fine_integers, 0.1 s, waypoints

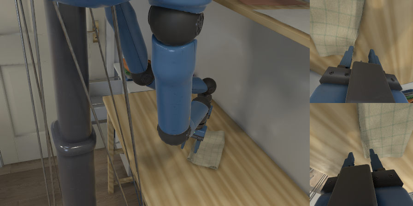R 374 61 827, -4 6 -100, 73 -68 -8, 48. L 489 192 826, -6 5 -100, -73 68 8, 48. Base. Camera -234 -774 1665, 38 76 -52, 91 -41 7
37424,6086,82747,-28128,-12180,217,4822,48933,19172,82624,12348,-28514,-1128,4827,0,0,0

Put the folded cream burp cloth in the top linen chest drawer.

37932,5634,84330,-28763,-12458,72,5271,49332,18806,84344,12462,-28784,-39,5277,-19,35,-5
